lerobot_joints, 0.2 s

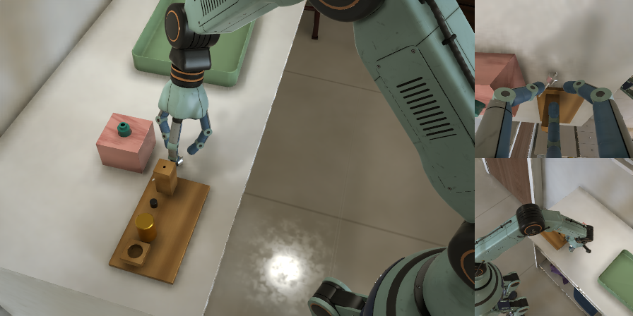R joints 7 36 91 24 54 162, 498 12 52, -9 32 -94, -99 8 12, 35, tips 0 -25 146, 22 13 146, -22 13 147. Torso joints 217. Base. Camera 120 394 733, 32 -51 -80, -81 -59 5
{"j1.pos": 7.2, "j2.pos": 35.9, "j3.pos": 90.8, "j4.pos": 24.3, "j5.pos": 53.5, "j6.pos": 162.2, "grip.pos": 24, "thumb_x.pos": 0.0, "thumb_y.pos": -25.1, "thumb_z.pos": 146.3, "index_x.pos": 22.3, "index_y.pos": 12.5, "index_z.pos": 146.4, "middle_x.pos": -22.0, "middle_y.pos": 12.5, "middle_z.pos": 146.6, "t1.pos": 217.2, "forward.pos": 0.0, "left.pos": 0.0, "turn_left.pos": 0.0}

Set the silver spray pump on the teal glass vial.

{"j1.pos": 7.1, "j2.pos": 36.0, "j3.pos": 90.7, "j4.pos": 24.3, "j5.pos": 53.6, "j6.pos": 162.5, "grip.pos": 24, "thumb_x.pos": 0.0, "thumb_y.pos": -25.0, "thumb_z.pos": 146.2, "index_x.pos": 22.5, "index_y.pos": 12.5, "index_z.pos": 146.4, "middle_x.pos": -22.2, "middle_y.pos": 12.5, "middle_z.pos": 146.6, "t1.pos": 217.2, "forward.pos": 0.1, "left.pos": 0.0, "turn_left.pos": 0.0}
